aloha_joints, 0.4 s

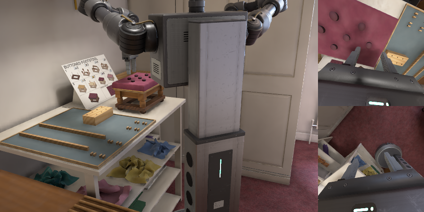R joints 125 57 -124 121 -78 14 39, 430 -399 253, 0 0 -100, -93 -36 0, 75. L joints 113 21 -116 102 -68 17 40, 524 168 235, 0 0 -100, -77 64 0, 60. Torso joints 776. Base. Camera -1023 529 575, 89 -30 -33, -33 -94 -3
[1.970, 0.360, -2.026, 1.785, -1.191, 0.305, 0.701, 0.55, 2.185, 1.002, -2.163, 2.119, -1.356, 0.243, 0.678, 0.68, 0.776, 0.000, 0.000, 0.000]

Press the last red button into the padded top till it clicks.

[2.046, 0.599, -2.082, 1.988, -1.208, 0.267, 0.713, 0.55, 2.186, 1.001, -2.162, 2.119, -1.357, 0.243, 0.678, 0.68, 0.775, 0.000, 0.000, 0.000]
